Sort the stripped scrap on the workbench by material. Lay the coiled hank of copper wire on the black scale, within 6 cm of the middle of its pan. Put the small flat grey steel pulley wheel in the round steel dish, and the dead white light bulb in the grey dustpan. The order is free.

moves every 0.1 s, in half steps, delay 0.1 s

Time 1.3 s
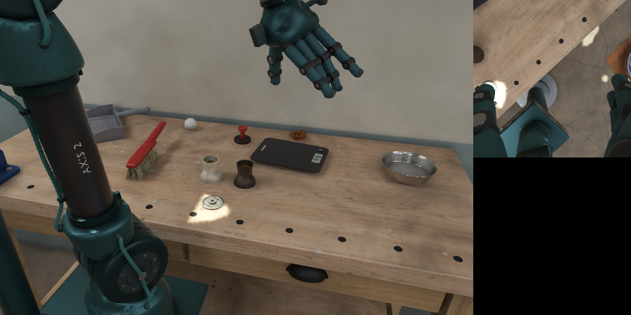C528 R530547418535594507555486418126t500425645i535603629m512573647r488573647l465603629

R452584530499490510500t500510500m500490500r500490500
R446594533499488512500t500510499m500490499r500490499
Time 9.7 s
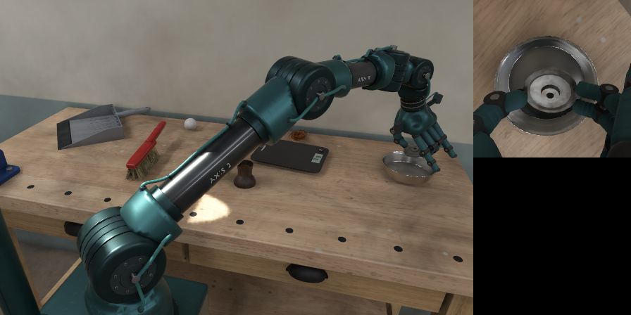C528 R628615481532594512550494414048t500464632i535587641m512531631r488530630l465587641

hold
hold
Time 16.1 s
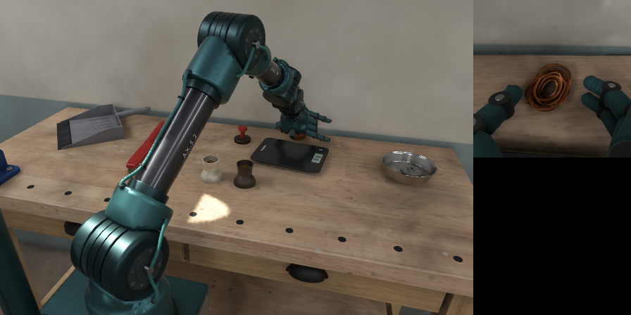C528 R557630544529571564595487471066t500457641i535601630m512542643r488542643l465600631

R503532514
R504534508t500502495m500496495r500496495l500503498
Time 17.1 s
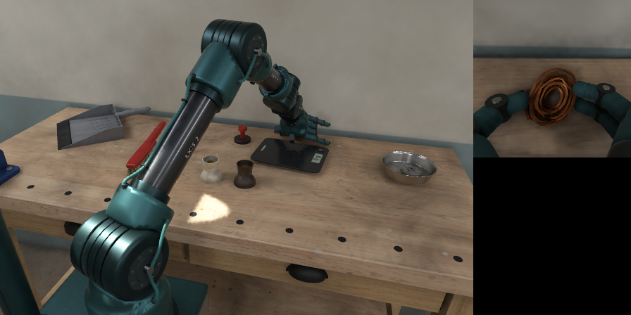C528 R557634546530570565595486471046t500466629i535601631m512529632r488531632l465603628

Rt500514502i500493506m500486494r500487495l500494505
Rt500515499i500492506m500483494r500486494l500494505
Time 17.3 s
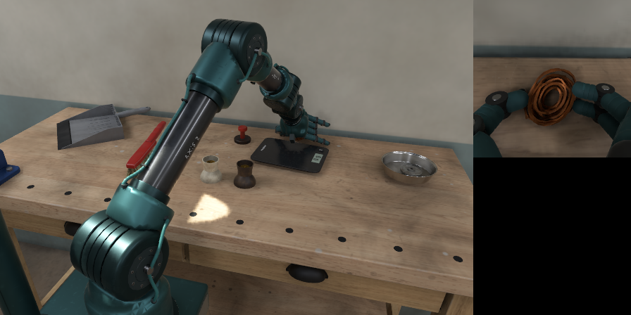C528 R557634546529570565595487471044t500466632i535599633m512528631r488530631l465602630

Rt500516493r500485494l500494505
Ri500494504
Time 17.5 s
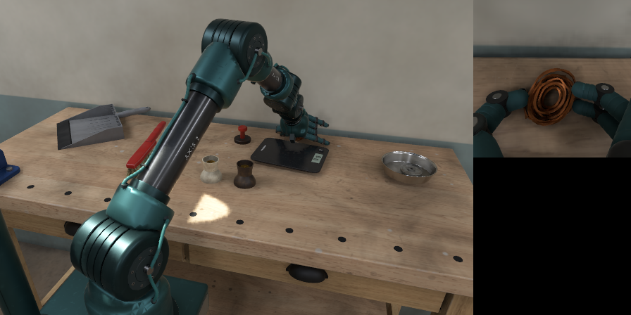C528 R557634546529570565595487471044t500466633i535595636m512527631r488529631l465602630

Ri500494504r500486494l500494505
Ri500493504
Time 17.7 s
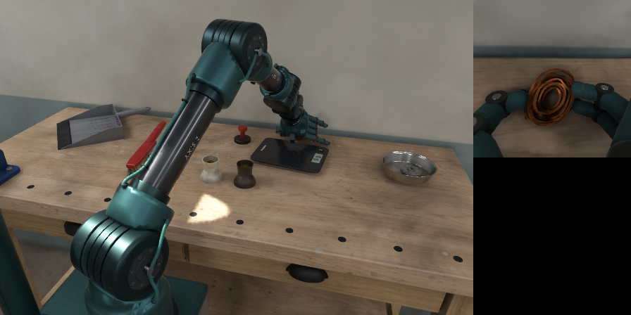C528 R557634546530570565595487471044t500466631i535591639m512527631r488529631l465602630

R500512498
R500500498
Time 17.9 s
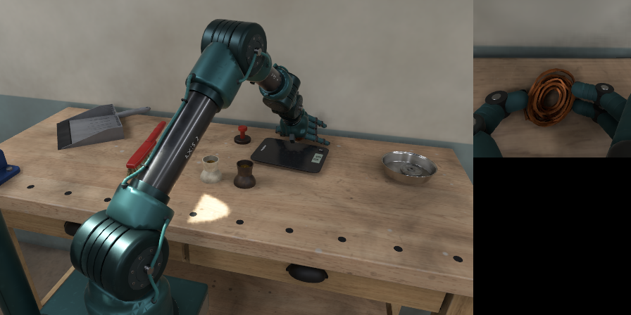C528 R557634546530570564595486471044t500466631i535586641m512527631r488529631l465602630

R500484498t500516496i500496502
R500456496500500500500i500495502l500494505
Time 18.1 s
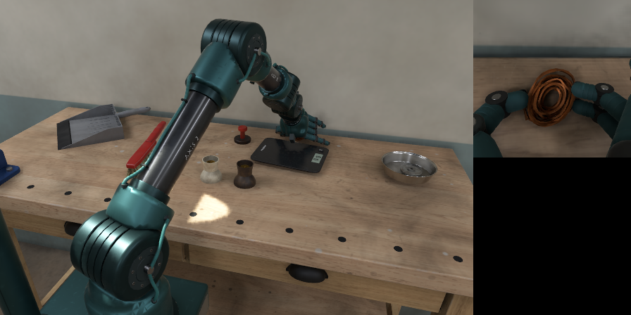C528 R557634546530571564595486471044t500466631i535584642m512527631r488529631l465601631

R497432490500504500500l500494505
R485418471498510498500t500516495i500496502l500493505
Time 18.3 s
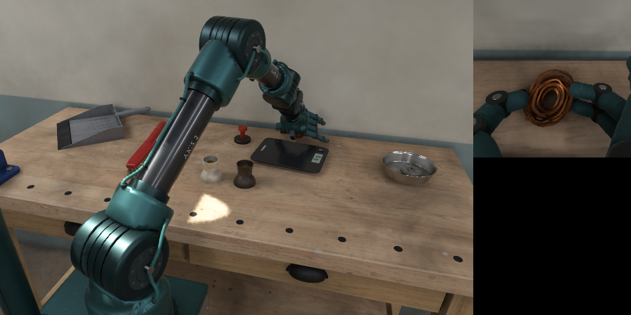C528 R557629546530571564595486471042t500466631i535581644m512525631r488528631l465596634

R471418448494516496500
R458432424492520494500i500498501l500493504
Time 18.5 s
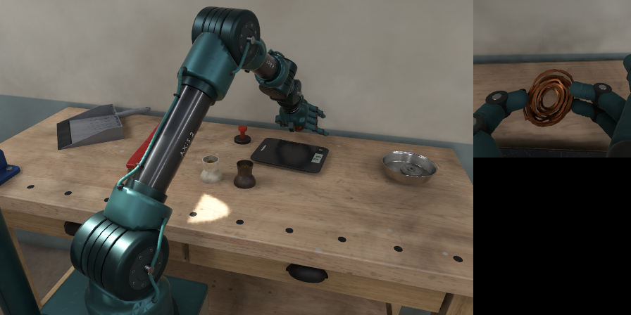C528 R556621542533571562593485467042t500466632i535579645m512525631r488528631l465592637

R451456407492522494500l500493504
R449478399492524494500l500493504
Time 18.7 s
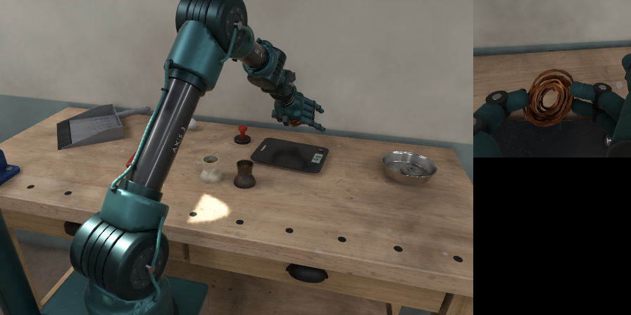C528 R551615535539572558590482461042t500466632i535578645m512525631r488528631l465589639

R449490401492524494500l500493504
R453500409492520496500l500493504
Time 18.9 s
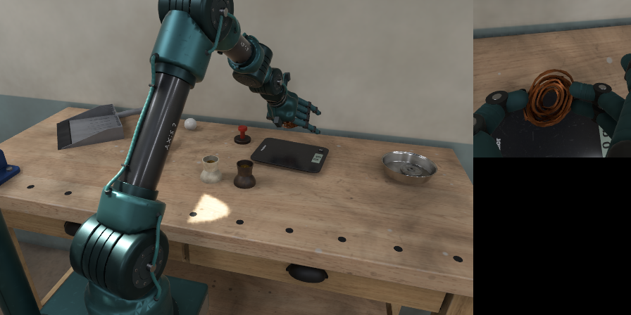C528 R547613525545572553587480455042t500466632i535577645m512525631r488528631l465585642

R458506420494516496500
R469514436496510498500
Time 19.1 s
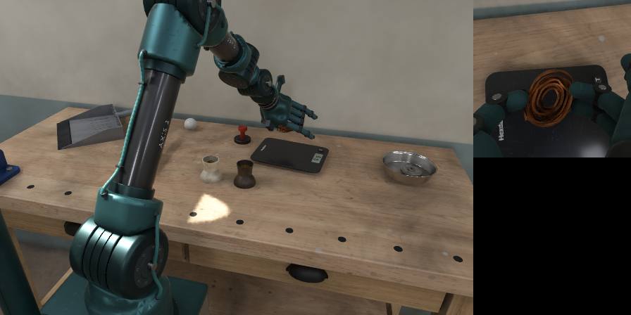C528 R542613516549572549583478450042t500466632i535577645m512525631r488528631l465581644

R477520451496506498500
R487516473
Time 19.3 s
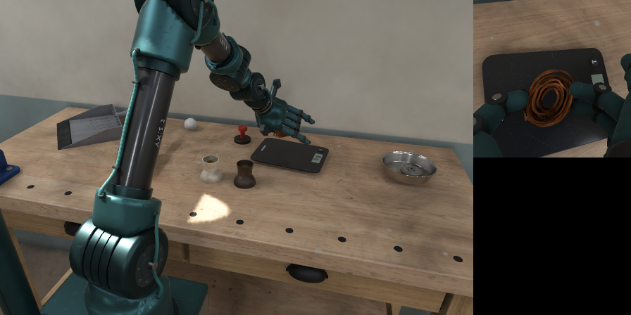C528 R539614510551572547582476447042t500466632i535577645m512525631r488528631l465579645

R493508490498502500500
hold
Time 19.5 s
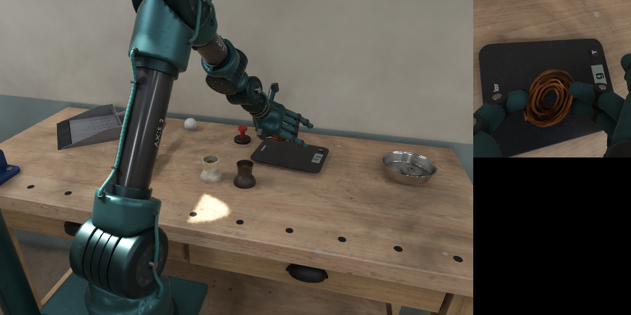C528 R538616508552572546581476447042t500466632i535577645m512525631r488528631l465579645

hold
hold
R504514504
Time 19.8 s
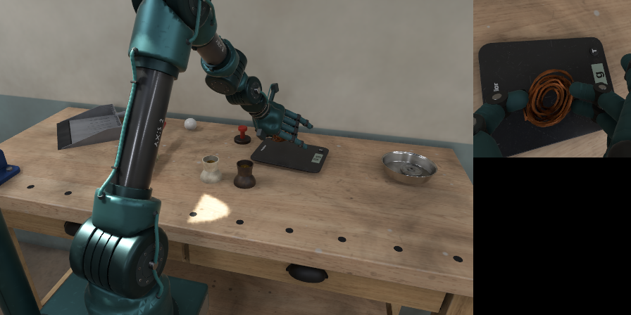C528 R538616508552572546581476447042t500466632i535577645m512525631r488528631l465579645

R508530508
R509542511
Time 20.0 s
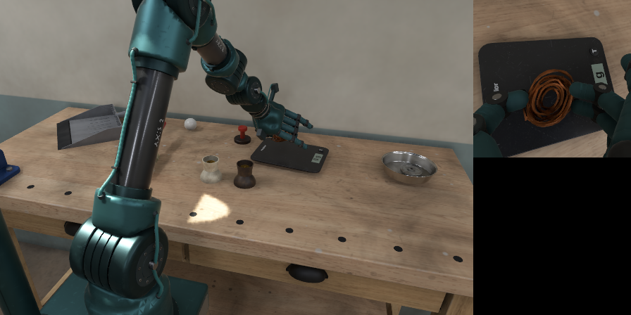C528 R538617508552572545581476447042t500466632i535577645m512525631r488528631l465579645

R508540508
R504534506
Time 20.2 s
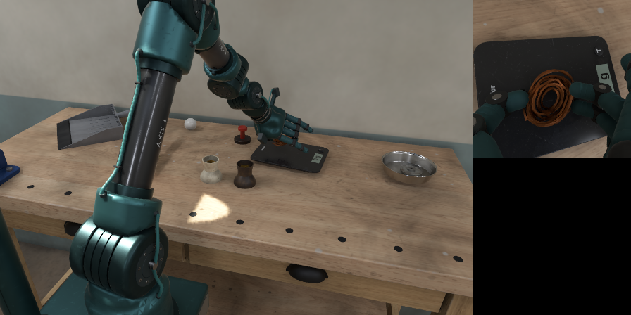C528 R539621509552573545581475447042t500466632i535577645m512525631r488528631l465579645

R504530506
R502522504
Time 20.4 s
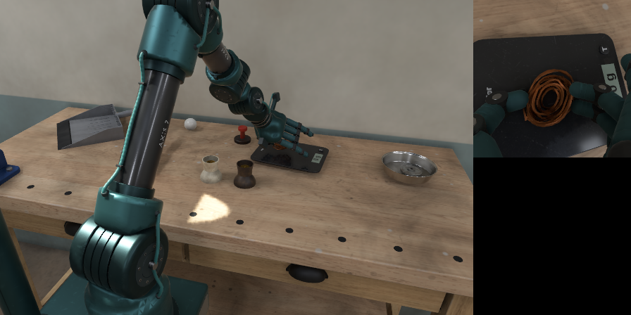C528 R539624509552573545581475447042t500466632i535577645m512525631r488528631l465579645

R502518504
hold
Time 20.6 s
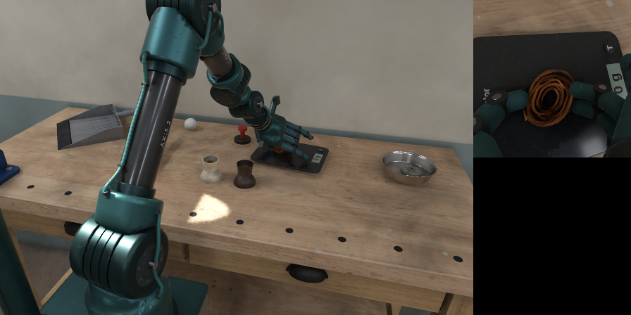C528 R540627510552573545581476447042t500466632i535577645m512525631r488528631l465579645

hold
R500504500
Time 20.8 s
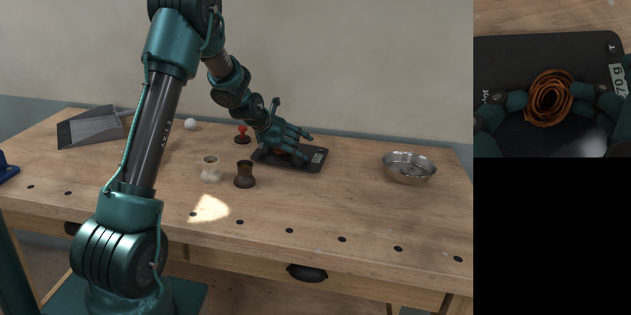C528 R540628510552572546581476447042t500466631i535577645m512525631r488528631l465579645

hold
hold
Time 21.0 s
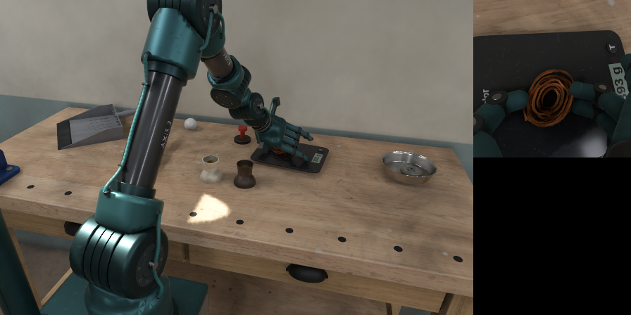C528 R540628510552572546581476447042t500466631i535577645m512525631r488528631l465579645

Rt500508498m500492497r500493497
Rt500500501m500499500r500499500
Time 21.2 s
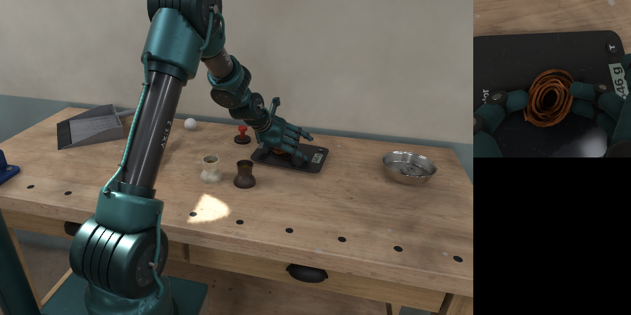C528 R540628510552572546581476447042t500466631i535577645m512525631r488528631l465579645

R500502500t500499501m500501500r500501500
hold
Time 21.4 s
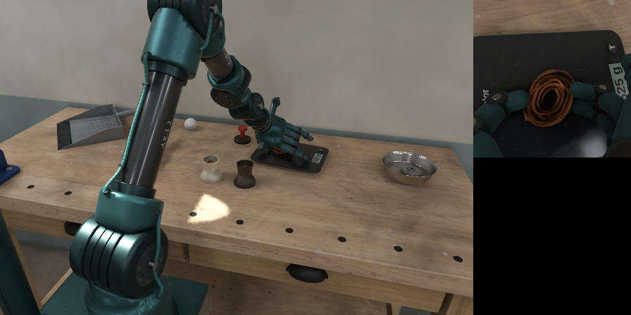C528 R540628510552572546581476447043t500466631i535577645m512526631r488528631l465579645

Rt500499502m500501500r500501500
Rt500498503i500502499m500502500r500502500l500502499
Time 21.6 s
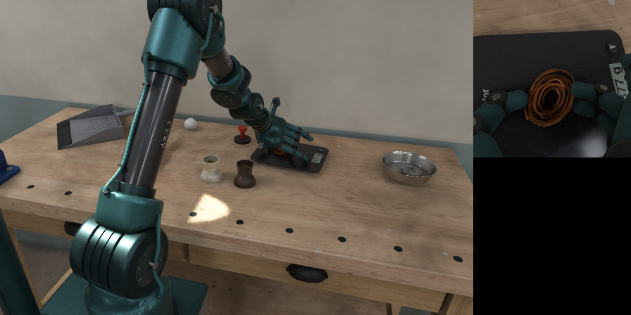C528 R540628510552572546581476447044t500465632i535577645m512526632r488529632l465579645

Rt500495507i500503499m500506500r500506503l500503499
Rt500491510i500513493m500512508r500506507l500513493
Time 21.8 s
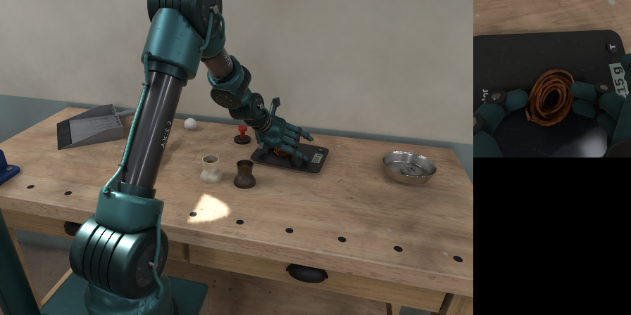C528 R540628510552572545581476447045t500465633i535578645m512527631r488530631l465579645

Rt500490510i500516491m500512510r500509509l500513492
Rt500491508i500515491m500508508l500511493
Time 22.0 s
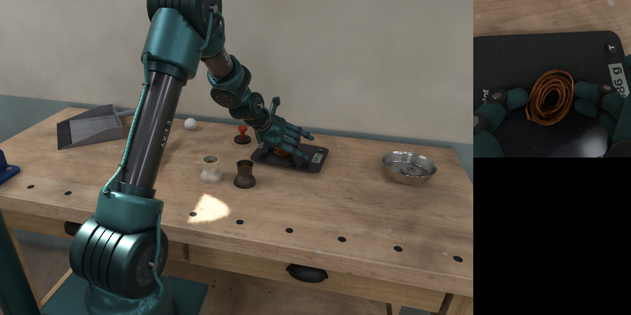C528 R540628510552572546581476447049t500464635i535580644m512530632r488532633l465581644

Rt500492504i500512491l500512491
Rt500493502i500508493
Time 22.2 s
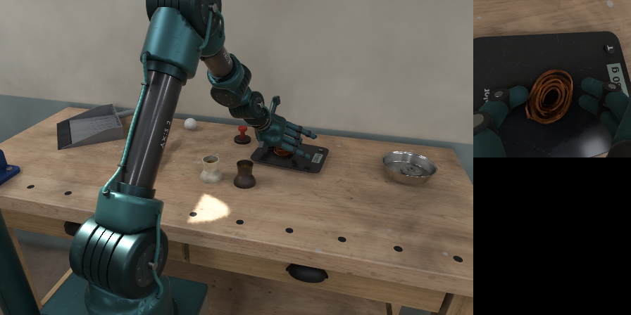C528 R540627510551572546581476447057t500464640i535593637m512540640r488539640l465592638

Rt500492501i500504497
Rt500493499i500505495l500504496
